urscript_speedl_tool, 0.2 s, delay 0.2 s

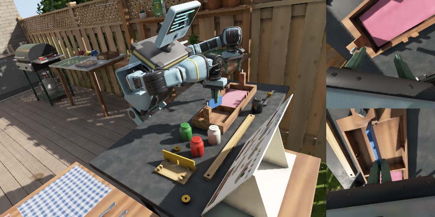R 195 504 961, 0 100 0, -78 0 62, 5. L 365 456 1237, 0 100 1, -99 0 -10, 70. Base. Camera 1425, -8 47 88, 99 17 0

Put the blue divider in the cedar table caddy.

speedl(in_tool([0.000, -0.001, 0.025, 0.00, 0.00, 0.00]), a=5) # right
rq_move(255) # right
speedl(in_tool([0.000, 0.000, 0.000, 0.00, 0.00, 0.00]), a=5) # left
rq_move(93) # left
set_base([0.000, 0.000, 0.00])
